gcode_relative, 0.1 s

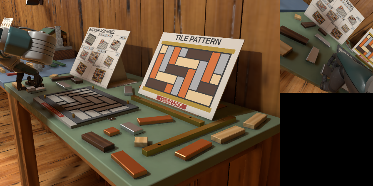R 385 111 881, 2 0 -100, 100 9 2, 19, tips 17 23 107, 17 69 108, 6 44 65, -10 41 57, -21 39 52. Base. Camera 197 -1197 1232, 47 83 -29, 87 -50 -2

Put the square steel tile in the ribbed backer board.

G91 G1 X12.7 Y-9.5 Z12.2 A0.0 B0.0 C0.2 S3.8
M100 (ring) 0.1 0.8 -1.2
